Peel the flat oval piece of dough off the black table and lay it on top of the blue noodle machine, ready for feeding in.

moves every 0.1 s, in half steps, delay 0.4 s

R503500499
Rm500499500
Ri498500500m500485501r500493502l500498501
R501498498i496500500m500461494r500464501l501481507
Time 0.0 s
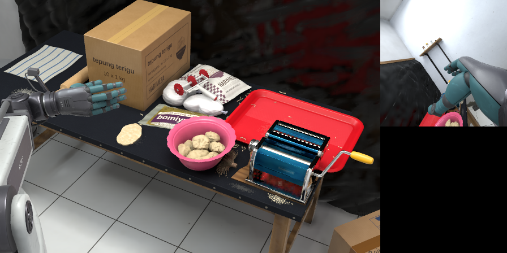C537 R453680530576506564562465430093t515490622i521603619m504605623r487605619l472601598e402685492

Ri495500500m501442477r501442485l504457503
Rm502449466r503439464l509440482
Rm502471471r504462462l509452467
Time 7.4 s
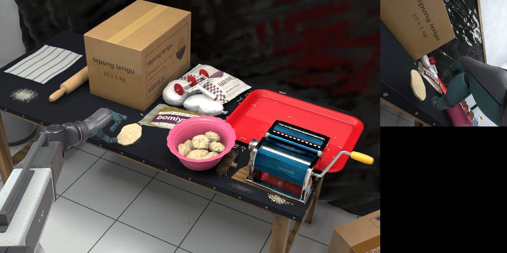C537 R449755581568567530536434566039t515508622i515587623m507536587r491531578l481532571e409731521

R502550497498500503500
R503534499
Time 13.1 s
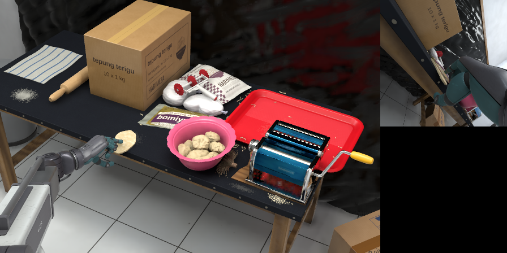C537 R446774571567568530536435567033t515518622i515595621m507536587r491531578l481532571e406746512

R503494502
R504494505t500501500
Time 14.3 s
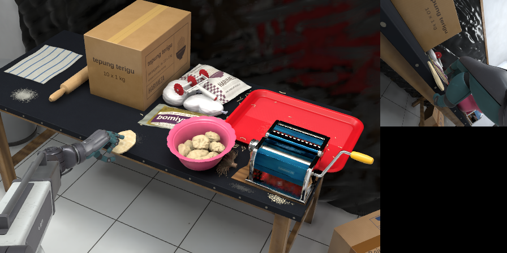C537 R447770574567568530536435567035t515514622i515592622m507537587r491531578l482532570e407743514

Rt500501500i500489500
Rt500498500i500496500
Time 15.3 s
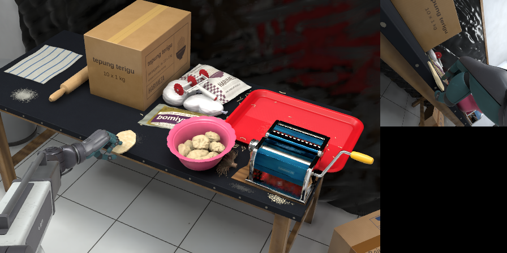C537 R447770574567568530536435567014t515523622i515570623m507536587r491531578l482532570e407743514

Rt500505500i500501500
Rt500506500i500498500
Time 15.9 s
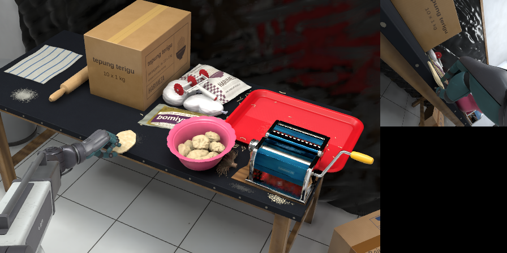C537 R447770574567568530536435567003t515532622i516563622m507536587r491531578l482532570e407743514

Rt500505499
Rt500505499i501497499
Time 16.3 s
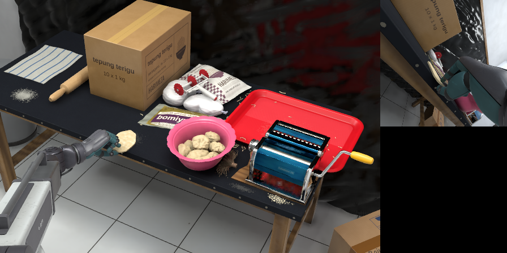C537 R447770574567568530536435567000t515538623i516561622m507536587r491531578l482532570e407743514

hold
Rt499506499i500499500
Rt499507498i500496499
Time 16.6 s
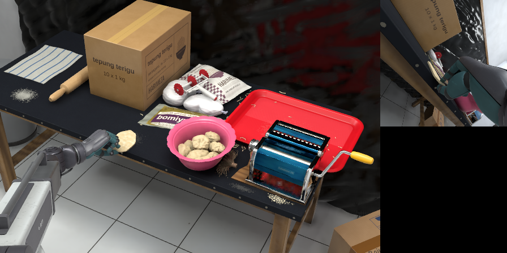C537 R447770574567568530536435567000t516539622i517559621m507536587r491531578l482532570e407743514

Rt499508498m500499499
Rt499507499i500497500
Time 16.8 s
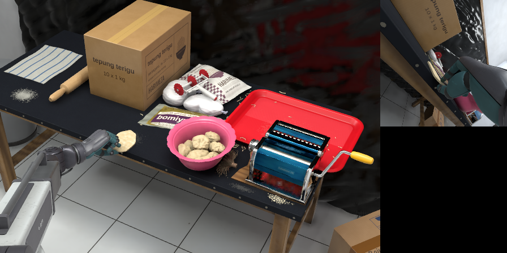C537 R447770574567568530536435567000t516540623i516563622m506537587r491531578l482532570e407743514

Ri499503501
Rt499507498
Ri500499500
Ri501496499
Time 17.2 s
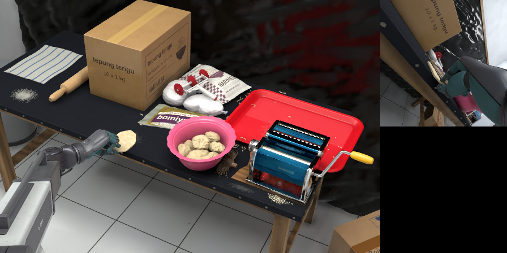C537 R447770574567568530536435567000t516541623i516560622m506537588r491531578l482532570e407743514

Ri501495499
hold
Ri499503500
hold
Rt499503498
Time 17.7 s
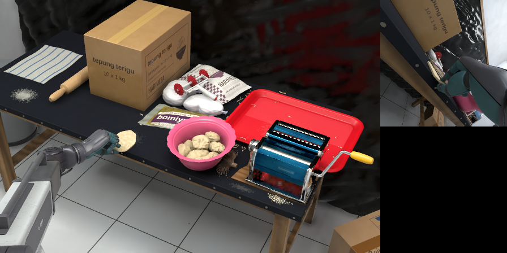C537 R447770574567568530536435567000t516542624i516560622m506538588r491531578l482532570e407743514

Ri500504501
hold
Rt499502499
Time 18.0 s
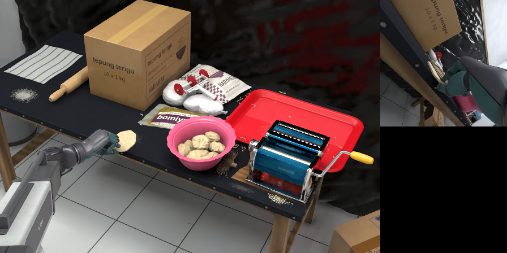C537 R447770574567568530536435567000t516542624i516560622m506538588r491531578l482532570e407743514

Rt499501499i500498500
Ri500496499
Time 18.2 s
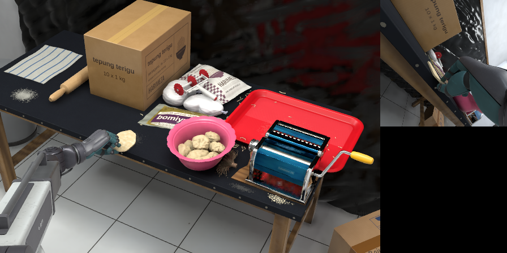C537 R447770574567568530536435567000t516541623i516563622m506538587r491531578l482532570e407743514

Ri500495499
Rt499501499i500498499
Ri500502500
Ri499503501
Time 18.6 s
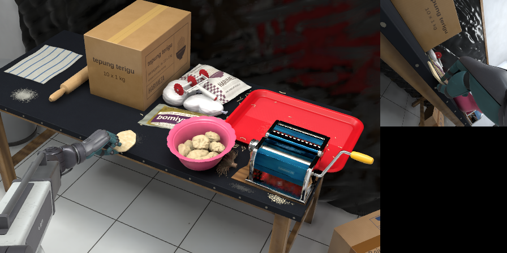C537 R447770574567568530536435567000t516541623i516565623m506537587r491531578l482532570e407743514

Rt499500500i499504501
hold
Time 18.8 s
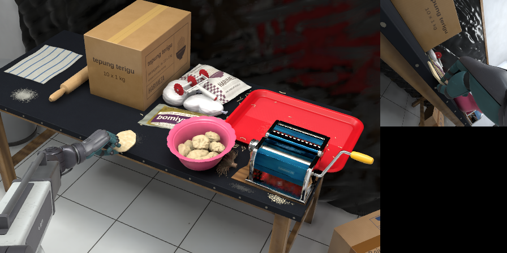C537 R447770574567568530536435567000t516540622i516561622m506537587r491531578l482532570e407743514

Ri500498500
Ri500495499
Ri501495499
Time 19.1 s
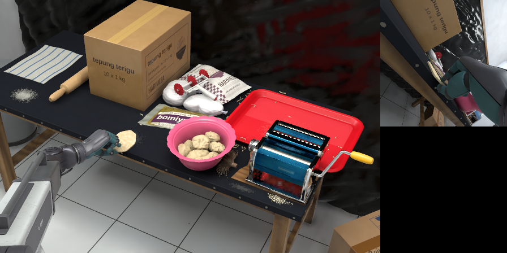C537 R447770574567568530536435567000t516540622i515564622m506537587r491531578l482532570e407743514

hold
Ri500502500
Ri499504501
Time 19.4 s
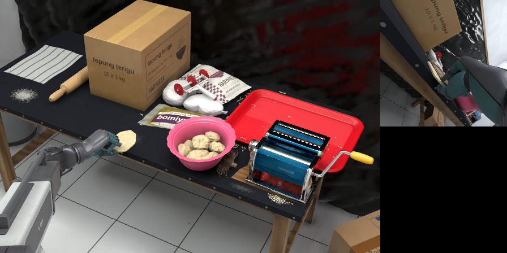C537 R447770574567568530536435567000t516539623i515564623m506536587r491531578l482532570e407743514

hold
hold
Ri500498500
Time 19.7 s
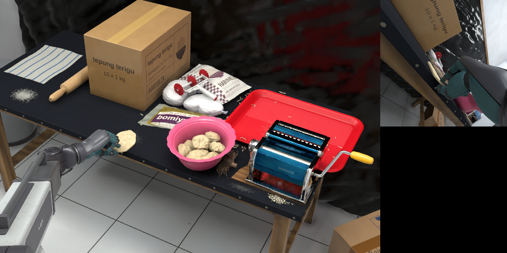C537 R447770574567568530536435567000t516539623i516560622m506536587r491531578l482532570e407743514

Ri501496499
Ri501495499
Ri500498500
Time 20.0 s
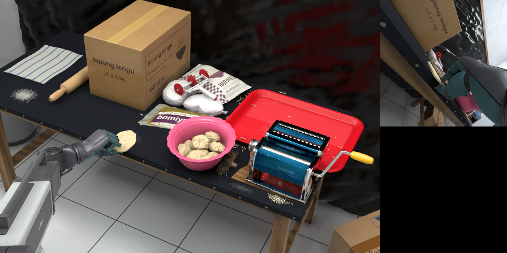C537 R447770574567568530536435567000t516539623i515564623m506536587r491531578l482532570e407743514

Ri499503501
hold
Ri500499500
Ri501496499
Ri501495499
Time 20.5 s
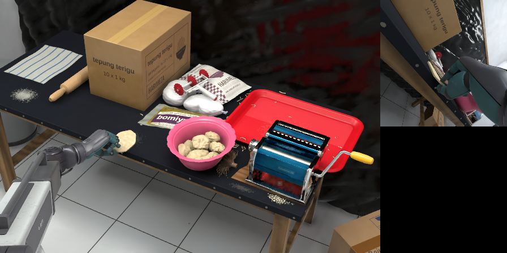C537 R447770574567568530536435567000t516539623i516560622m506536587r491531578l482532570e407743514

hold
Ri499504501
hold
Ri499502500
R501496498i500496499
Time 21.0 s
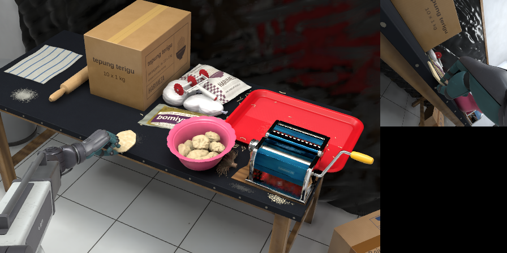C537 R447770574567568530536435567000t516539623i516559621m506536587r491531578l482532570e407743514

R503494499i500497499
R502492501i500503500
Ri499505501
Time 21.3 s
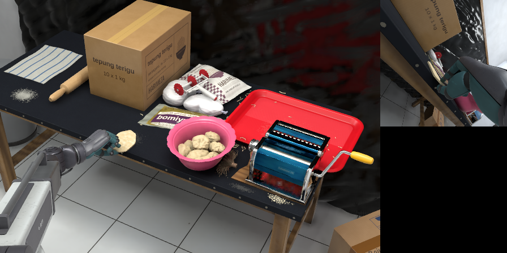C537 R447770574567568530536435567000t516539623i516562622m506536587r491531578l482532570e407743514

Ri499505501
Rt500505498i500504501
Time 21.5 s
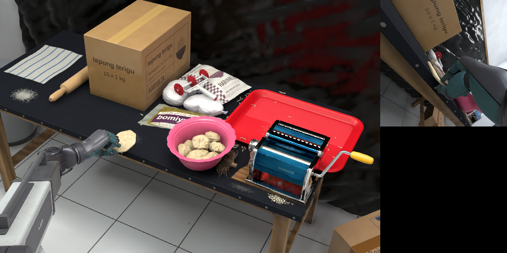C537 R447770574567568530536435567000t516539623i516561622m506536587r491531578l482532570e407743514

Rt502518493i502490498m500499497r500499497l501500498
R501498498t500502499i500501500m499500500r499500500l500500501
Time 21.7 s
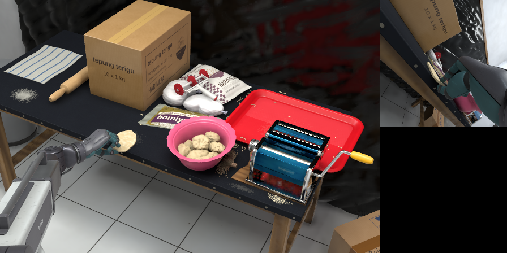C537 R447769574567568530536435567000t516539623i516560621m506536587r491531578l482532570e407743514

Rt499502501i499500500m500500501r500500501
Rt499503499i500498500m500499500r500500501l500500501
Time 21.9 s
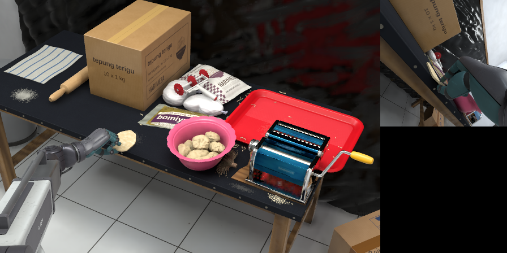C537 R447769574567568530536435567000t516539623i515564622m506536587r491531578l482532570e407743514

Rt501516492i502484496m501498496r500499496l501500497
Rt503529484i505471490l502499496
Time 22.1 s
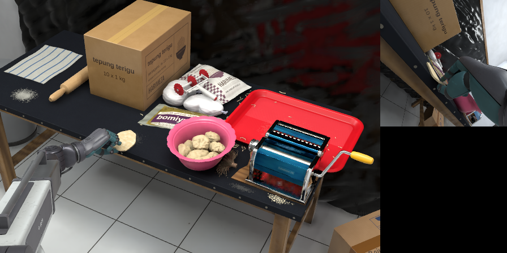C537 R447769574567568530536435567000t516543621i516564622m506537586r492531578l482532570e407743514

Rt498500500i500499500m500499501r500500501l501501501
Rt500512495i502487497m500499499r500500499l501500501
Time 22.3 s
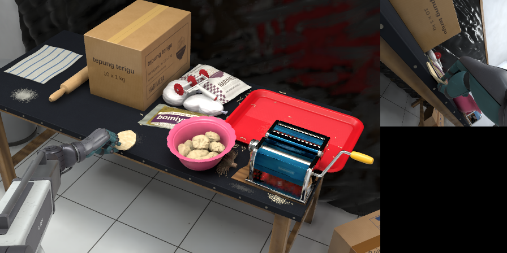C537 R447769574567568530536435567000t516542622i516564622m506537587r491531578l482532570e407742514

R501494498t502522489i504477492m500498496r500499496l501500498
R501488498t502521490i504478493r500499496
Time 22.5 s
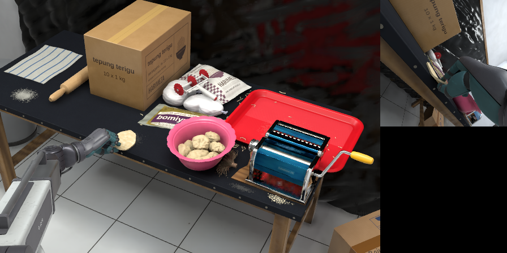C537 R447769574567568530536435567000t517543621i516561622m506537586r491531578l482532570e407742514

R502478501499502502500t501518492i503482494m500498496r500499496l502499496
R503466502498502503500t501516493i503484495m500498496r500499496l502500496
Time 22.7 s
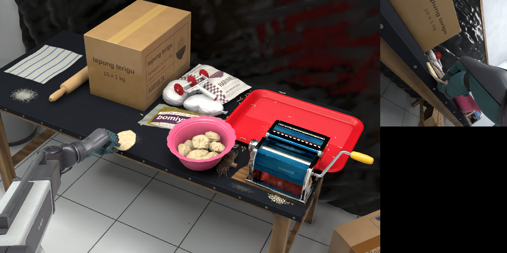C537 R447769574567568530536435567000t517543622i516560622m506537586r491531577l482532569e407742514

R504456505t500515494i502486496m500498496r500499496l501500496
R503450509t500514494i502487496m501499496r500499496l501499496
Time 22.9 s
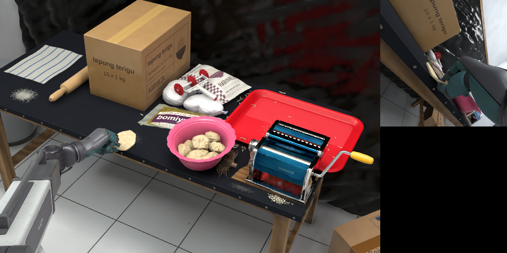C537 R447768574567568530536435567000t517543621i516559622m506536584r492530575l482531567e407742514

R505444518t500513495i502488497m501499496r500499496l500500497
R508440524t500513495m501499496r500499496l500500497
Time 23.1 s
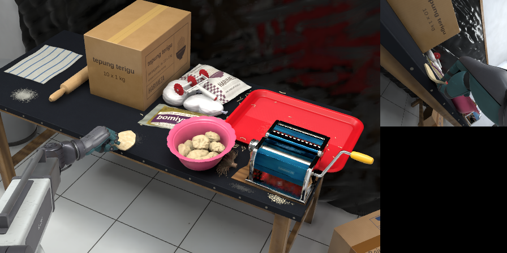C537 R447766574567569529537436567000t517543622i516559622m506536583r492530573l483531565e407740514

R510436528t500512495i502489497m500499496r500499496
R512436529t499513495m500499496r500500496l500501498
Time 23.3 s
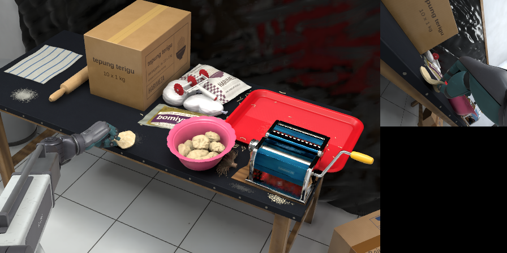C537 R447761575566569528538436567000t517543622i516559622m506535581r492529571l483531562e407736515

R516436527501500498500m500499496
R520436525m500499496
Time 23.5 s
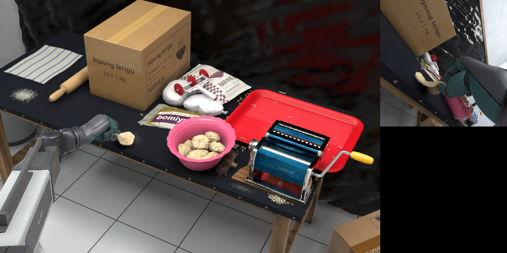C537 R448756577566569528538436567000t517542622i517559622m507535580r492528569l483530559e407732516

R532432521502502497500m500499496r500501498l501500500
R548428518m500499496r500501498
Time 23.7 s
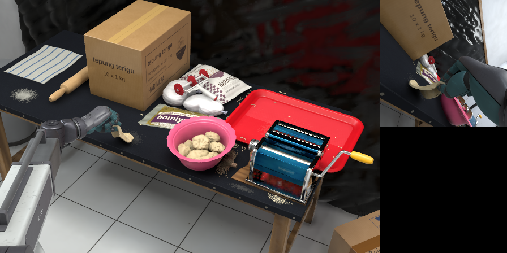C537 R449749580566569528538436567000t517542622i517558622m507535578r492528567l483531558e408726519

R562424515501504498500m500499496
R569424512501506498500
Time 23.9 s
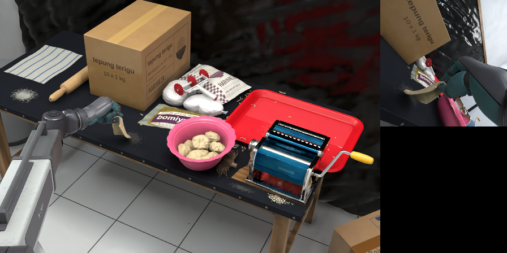C537 R450743583567569528538436567000t517542622i517558622m507534576r492528565l483531557e409721522

R573430505501506498500
R582442499501504498500
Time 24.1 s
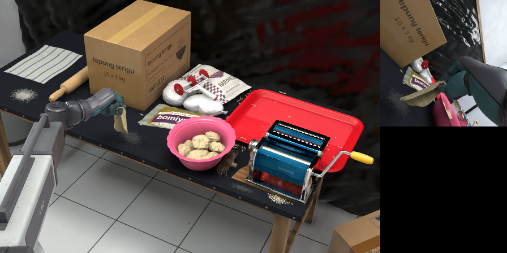C537 R454736585567568528538436567000t517542622i517558622m507534573r492529564l483531556e411716524

R592458491499506497500
R596476482
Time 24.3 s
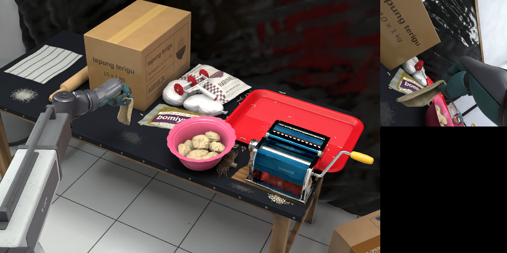C537 R460728587568569527539436566000t517542622i517558622m507533571r492529564l483531556e416710526

R599484477501506498500
R601488474501506498500
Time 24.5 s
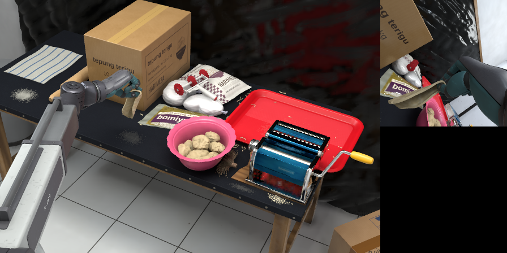C537 R468721587569568526540436565000t517542622i517558622m507533571r492529564l483531556e421704528

R601488474500506500500
R600488475500506500500
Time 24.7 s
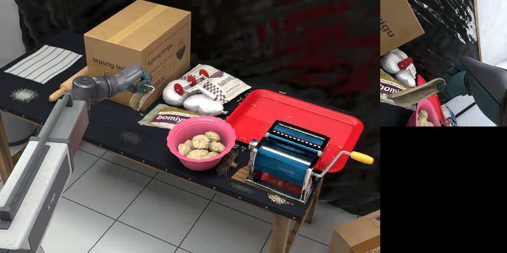C537 R477718586569568524541436565000t517542622i517558622m507533571r492529564l483531556e428700528

R600488475
R602488476499506497500
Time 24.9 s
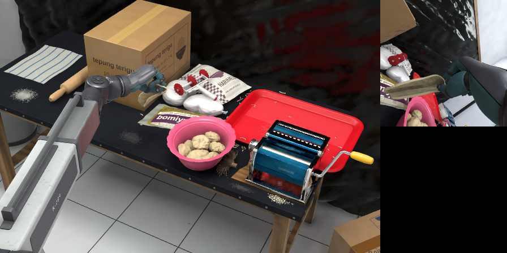C537 R487716584570568523542435564000t517542622i517558622m507533571r492529564l483531556e436699527

R603486475
R600488475500506500500
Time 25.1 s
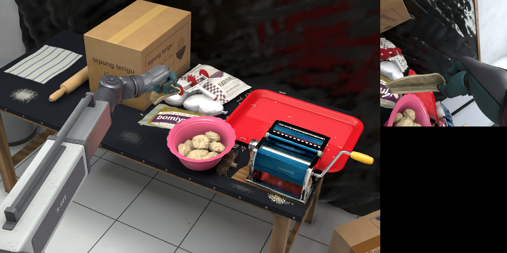C537 R497715581570568521543436563000t517542622i517558622m507533571r492529564l483531556e444698526

R601488474500506500500
R600488475501506498500
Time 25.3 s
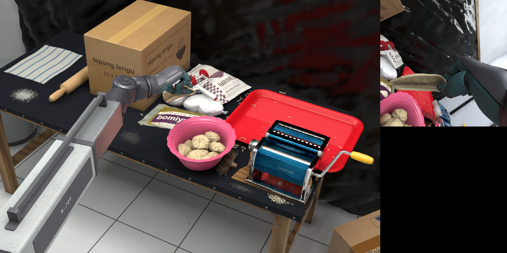C537 R508714579571568520544436563000t517542622i517558622m506533571r492529564l483531556e452697524

R600488475499504497500
R600488475499504497500
